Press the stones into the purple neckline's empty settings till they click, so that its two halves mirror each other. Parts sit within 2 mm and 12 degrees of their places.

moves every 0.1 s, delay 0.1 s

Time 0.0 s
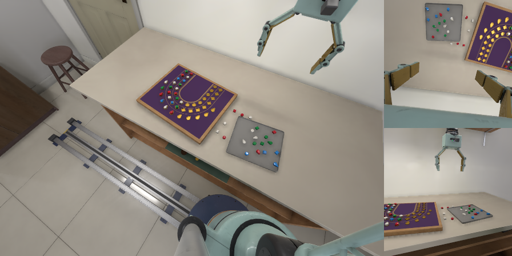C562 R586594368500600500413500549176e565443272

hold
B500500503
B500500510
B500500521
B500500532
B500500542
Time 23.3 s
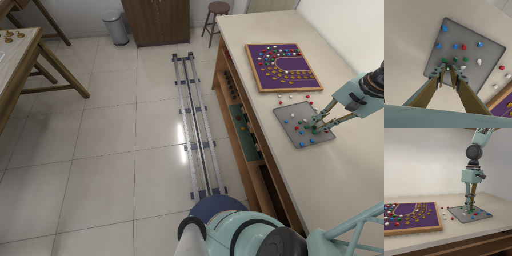C562 R644649333501600500449500586020e609461289

hold
hold
hold
hold
hold
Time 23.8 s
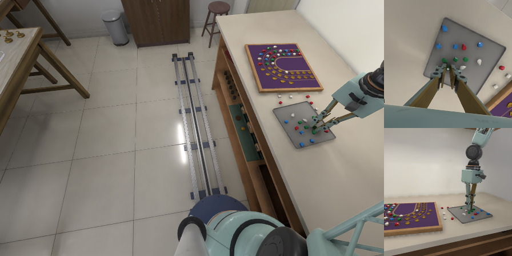C562 R644649333501600500449500586013e609461289

hold
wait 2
R500494500
R500487501
R498483509
R496483519
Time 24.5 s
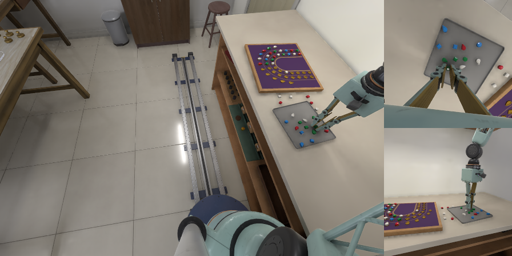C562 R644646334501600500449500586013e606459287

R492484531500501501500
R490486540500502501500
R489490546500502500500
R488492549501502500500
R487496551502502500500
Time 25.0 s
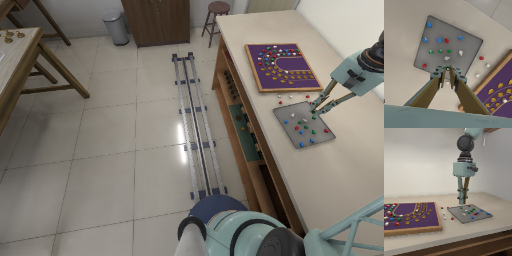C562 R639638353501600498451502587013e600460295

R488499551502502501500
R488501551502502501500
R488500551
R487501551502502500500
R488501551502502500500
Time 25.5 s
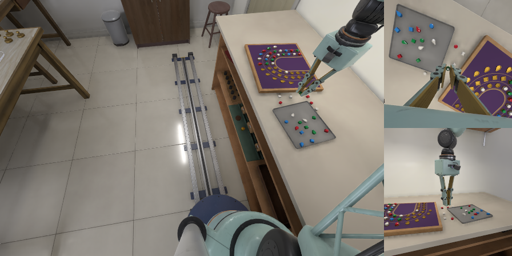C562 R632637383500600498455502589013e596469310

R488501551
R488500551503501500500
R488501552503502500500
R488501551502502500500
R489501547502502501500
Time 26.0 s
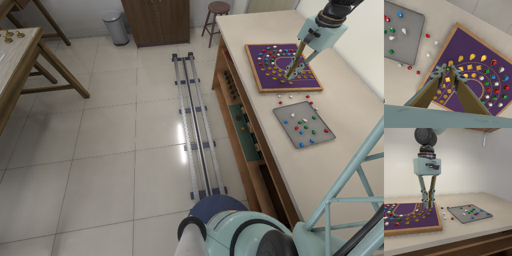C562 R626637407501600499457502590013e592479324

R490501543502502500500
R492504536
R493508529502501500500
R496508518
R498506511
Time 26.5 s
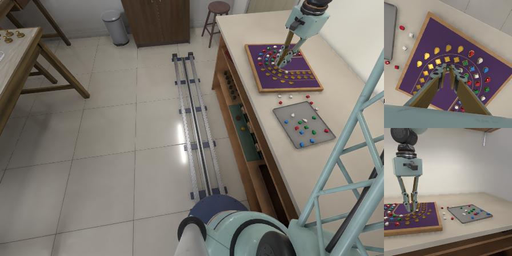C562 R621639426500600498460502592013e590489335

R500504505
R500503501
R500502499501501500500
hold
R500500500500500500500
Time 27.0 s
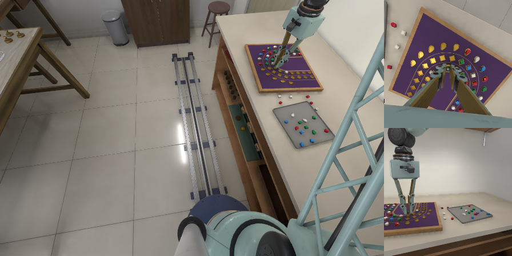C562 R621641428500600501461500592013e591490335

hold
R500501500
R500505500
R500508500
R500508500
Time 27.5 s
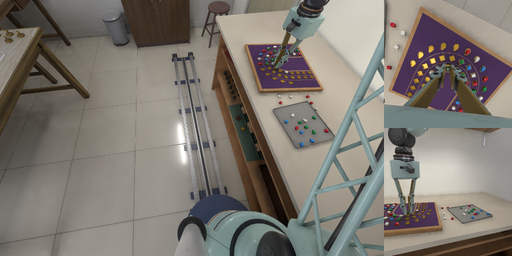C562 R621642428500600500460500592013e591491336

R500506500
R500504500
R500504500
R500506500
R500510500
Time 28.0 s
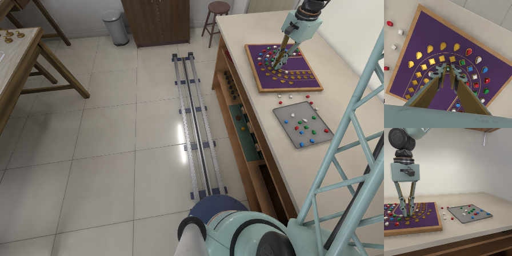C562 R621645429500600500460500592013e591491337

R500514500
R500517500
R500521500
R500524500
hold
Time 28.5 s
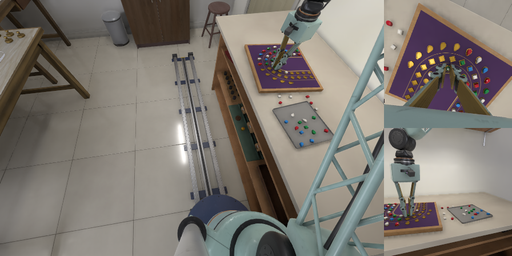C562 R621645429500600501460500592013e591492338

hold
R500513500
R500503500500500500510
R500500500500500500507
hold
hold
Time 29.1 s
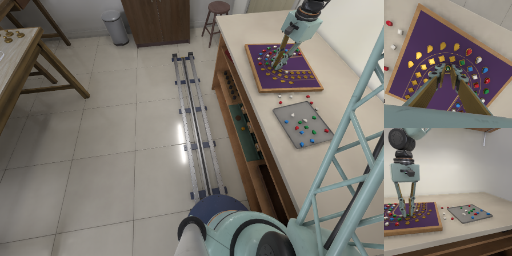C562 R621645428500600500460500592020e591491337

R500498500
R500493500
R500488498500499500500
R499485490500494500500
R498485479500487500503
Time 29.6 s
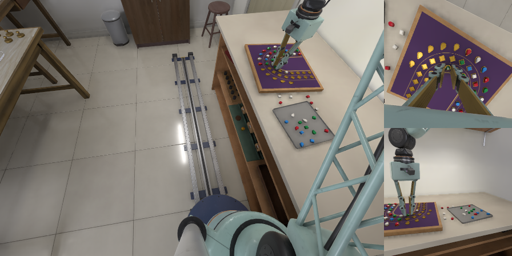C562 R621642428500600500459500591020e590488334

R496489466500481500500
R495496455499477500500
R494500448499475500500
R494500445499475500500
R494502443498475500500
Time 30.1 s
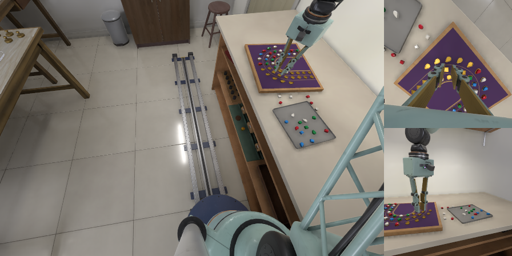C562 R618638406501600502427499569023e588474319

R493506444498475500500
R494509447498475501500
R495510451498475501500
R496511459497478500500
R496510469497482500500
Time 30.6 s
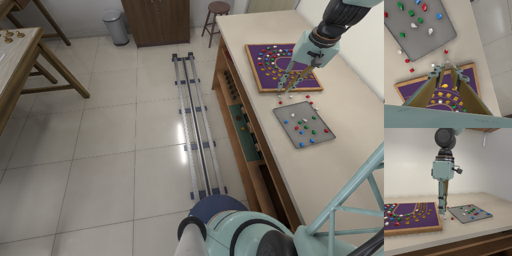C562 R615642378500600503404499529023e588465308

R498508480498487500500
R499505488498492500500
R499503494498496500500
hold
hold
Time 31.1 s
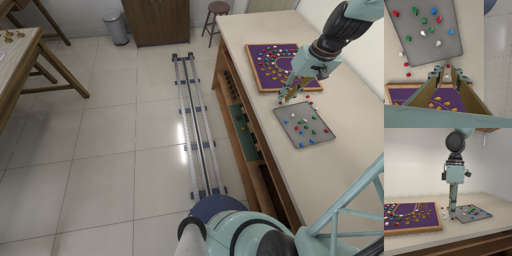C562 R614645370500600501401500511023e588464306

hold
hold
hold
R500500501
hold
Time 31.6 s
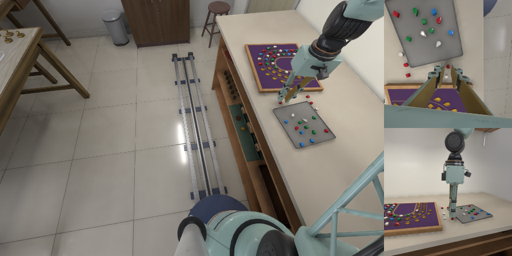C562 R614645370500600500401500511023e588464307

R500500501
hold
hold
R500507500
R500512500
R500513501
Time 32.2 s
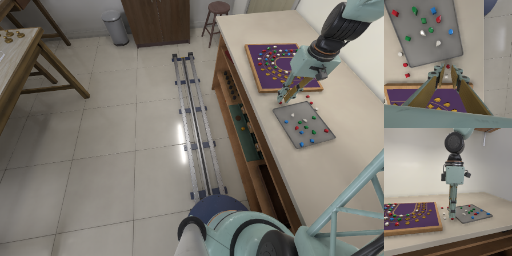C562 R614648370500600500401500511023e589466308

R500508500
R500506500
R500505499
R500504500
R500503500
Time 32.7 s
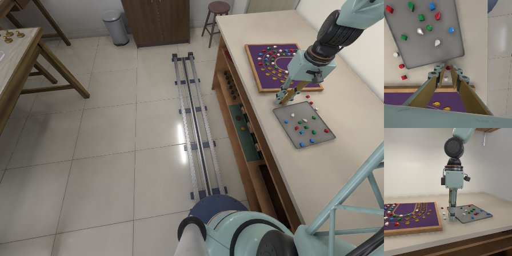C562 R614651371500600500401500511023e590467311

hold
hold
R500500500
R500498500
R500497500
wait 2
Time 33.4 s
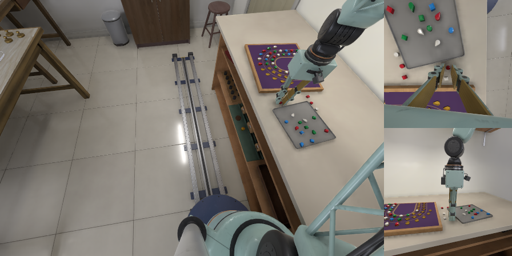C562 R614650370500600500401500511022e590467310

R500500500500500500478
hold
hold
hold
hold
hold
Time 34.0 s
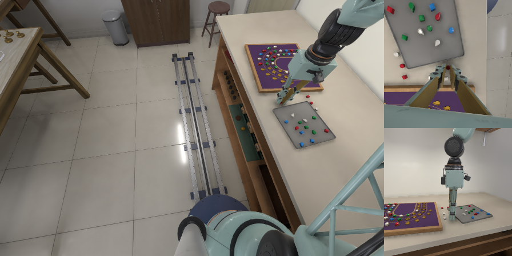C562 R614650370500600500401500511013e590467310

hold
hold
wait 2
R500493500
R501485501
R502480509500503500500
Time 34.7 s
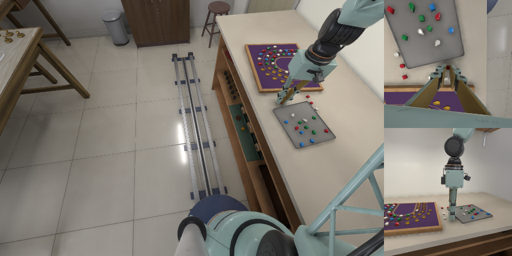C562 R614648370500600500401500511013e589465308

R505482520500507500500
R507484532499510500500
R509486540500511500500
R511489546501512500500
R512492550501513500500
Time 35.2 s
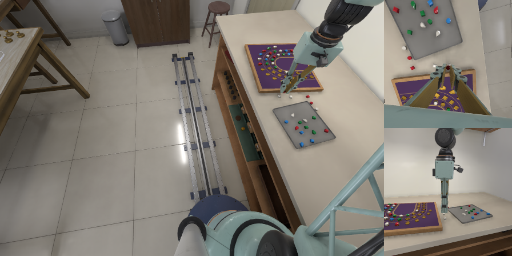C562 R618639385500600499404500527013e589468312

R512496552501513500500
R511499552502512499500
R510501549502512499500
R510502545502512499500
R509505536502511499500
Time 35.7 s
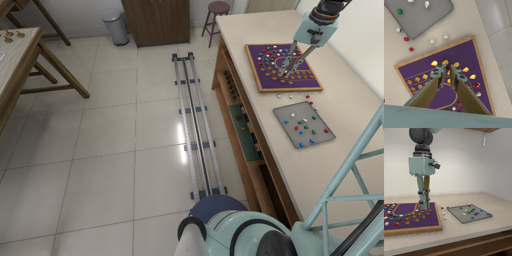C562 R623637411500600498412501548013e592481327

R507508528503510500500
R504508519503507500500
R503507512502504500500
R501504505
R501504501
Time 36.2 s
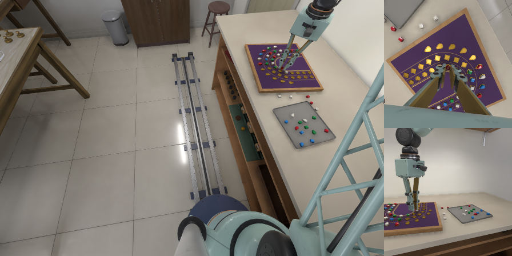C562 R626640423500600500420500560013e594487332

hold
R500501500
hold
hold
R500505500
R500509500
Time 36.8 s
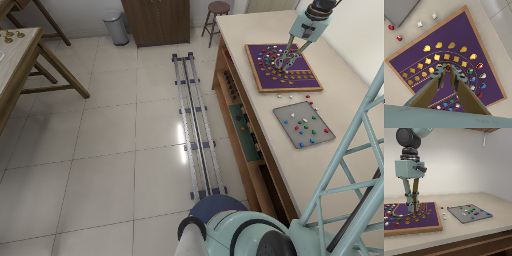C562 R626641423500600500420500559013e594488332

R500509500
R500505500
R500503500
R500504500
R500506500
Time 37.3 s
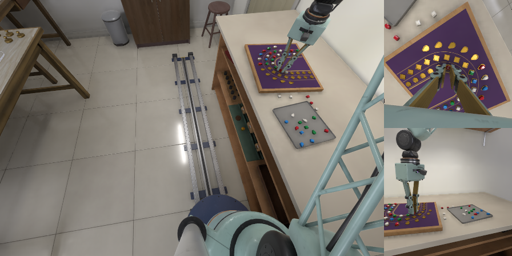C562 R626645423500600500420500559013e595489334

R500509500
R500513500
R500517500
R500520500
R500523500
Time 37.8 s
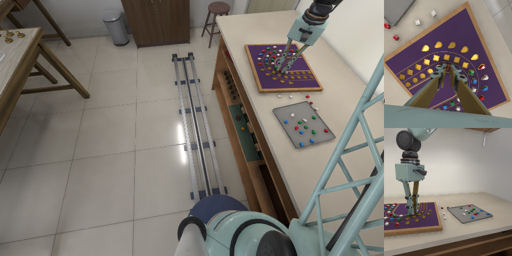C562 R626645423500600500420500559013e595490335

hold
hold
R500512500
R500503500500500499510
R500501500500500499507
R500500500
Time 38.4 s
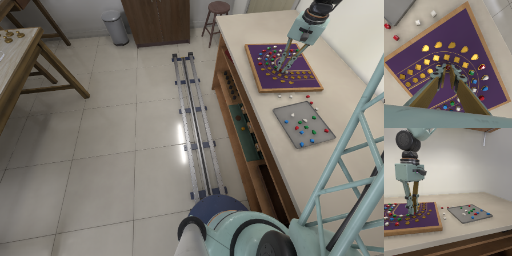C562 R626645423500600500420500559016e594489334

hold
R499498500
R500494500
R500488498
R501484490500502500500
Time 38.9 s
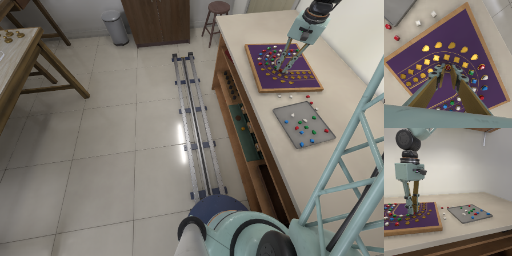C562 R626642422500600500420500559020e594488332

R500485479500504500500
R501491465500505500500
R501497455500506500500
R502500448499507501500
R501500444499507501500
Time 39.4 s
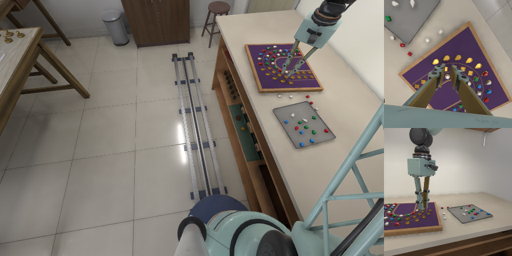C562 R627638403501600501426500567020e593476320

R501500442499507501500
R501500442498507500500
R502500443498507500500
R502500443498507500500
R502502443498507501500
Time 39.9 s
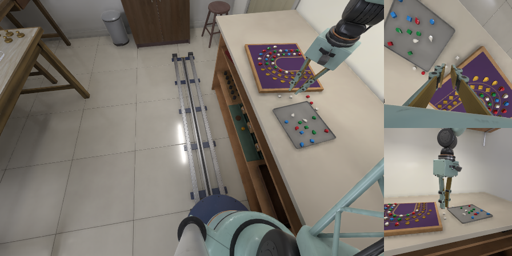C562 R627638373501600503435498576020e594463303

R501505444497507501500
R502509447497507500500
R501511451497507500500
R501511459498506500500
R501510468498505500500
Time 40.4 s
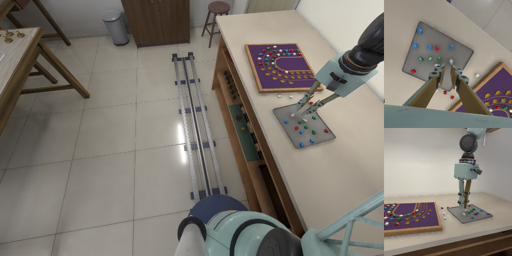C562 R628643346501600502445498584020e596457291

R501508479498504500500
R501505488
R500503495
R500501499498500500500
hold
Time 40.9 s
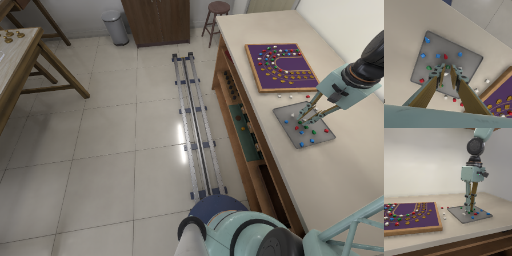C562 R628645340500600501449499586020e598457290

hold
R500505500
R500510500
R500511500
R500508500
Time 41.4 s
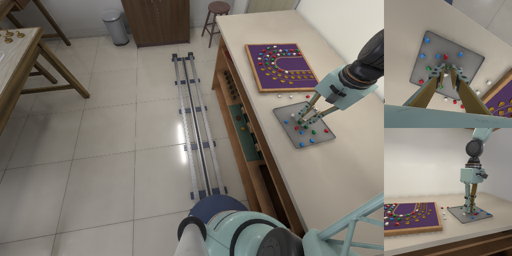C562 R628648340500600500449500586020e599459293

R500504501
hold
R500500500
hold
R500500500500500500480
hold
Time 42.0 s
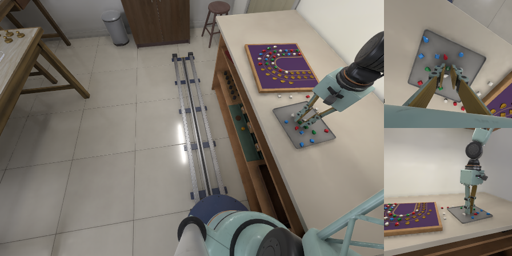C562 R628649340500600500449500586019e600460294

hold
hold
hold
hold
hold
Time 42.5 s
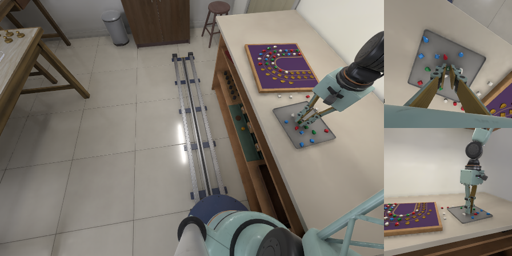C562 R628649340500600500449500586012e600460294

hold
R500494500
R500487501
R502483509
R504483520
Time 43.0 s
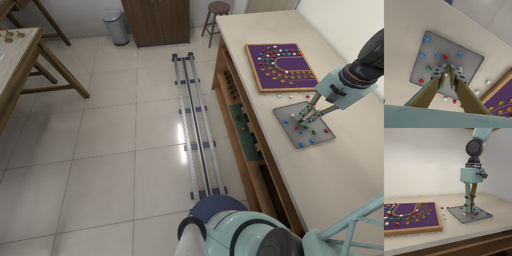C562 R629644343501600501448500586012e598458291

R505485533
R507486542
R508489549
R509492552
R509496554
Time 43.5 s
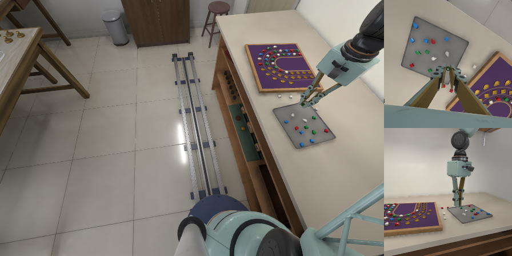C562 R633637366500600498449502586012e597462299

R509500554502500500500
R509501555
R510501555
R509501554
R508501553
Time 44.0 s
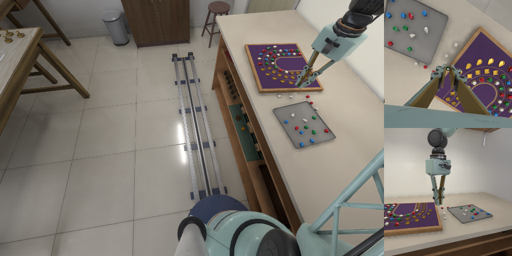C562 R637637395500600498449502586012e599474315

R508502551
R508504547
R507507539
R505509530
R504508520
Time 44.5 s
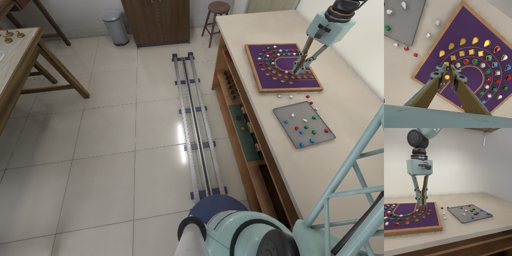C562 R641639415500600498449501586012e602487328

R502506511
R501504504
hold
hold
hold
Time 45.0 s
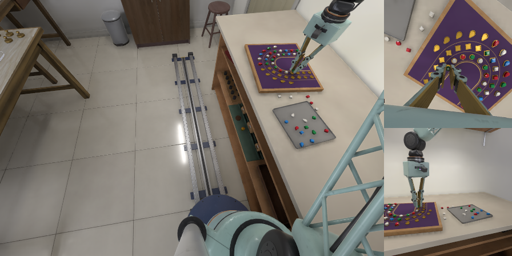C562 R641641418500600500449500586012e602488329

R500504500
R500508500
R500509500
R500506500
R500503500
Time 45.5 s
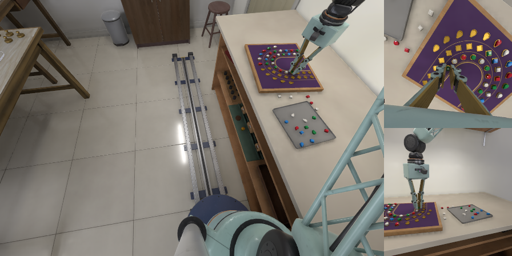C562 R641644418500600500449500586012e603490331

R500504500
R500506500
R500509500
R500512500
R500516500
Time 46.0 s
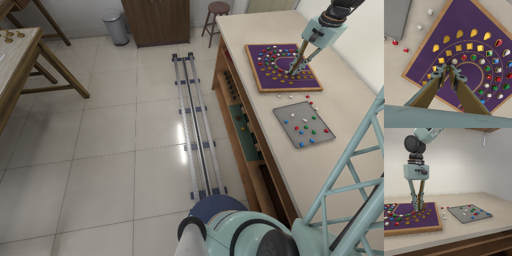C562 R641645418500600500449500586012e603490331

R500519500
R500522500
hold
hold
R500512500
R500502500500500500510
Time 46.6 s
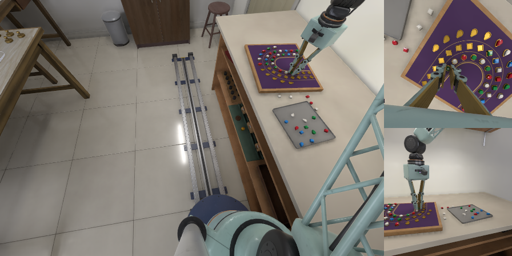C562 R641645418500600500449500586012e603490331

R500500499500500500508
hold
hold
R500499501
R500493501
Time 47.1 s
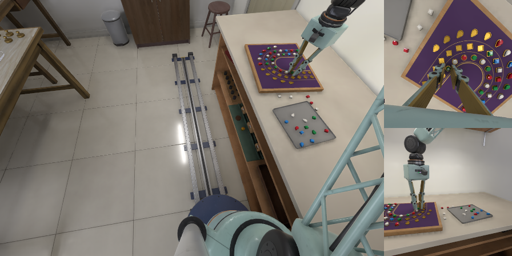C562 R641645418500600500449500586020e603490331

R499488499
R496484490500501500500
R493485479
R488490467500502500500
R485496459500502500500
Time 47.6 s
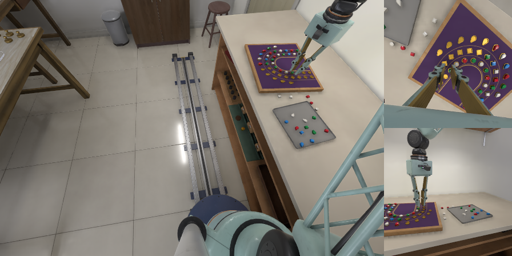C562 R637638407501600501451499587020e600481324

R482500452499502500500
R481500448499502501500
R480500447499502501500
R480500447498503501500
R479500447
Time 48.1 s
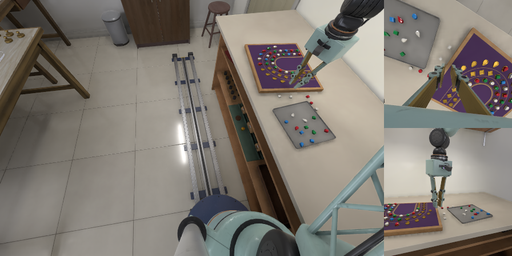C562 R628638383501600502454498589020e594467308

R480500447498502501500
R480502447498502501500
R480505448497503501500
R481509451
R483510454498502501500
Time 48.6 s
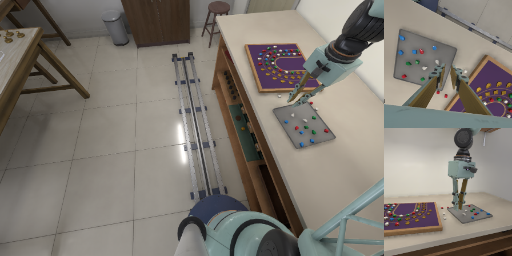C562 R618640355501600502458499591020e589457295

R486511462498502501500
R489510470498502501500
R493508481
R496505489498501501500
R498503496
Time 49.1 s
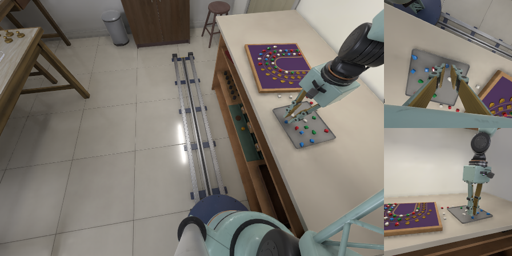C562 R613645341501600502460499592020e589455291

hold
hold
R500500500
R500501499
R500505499
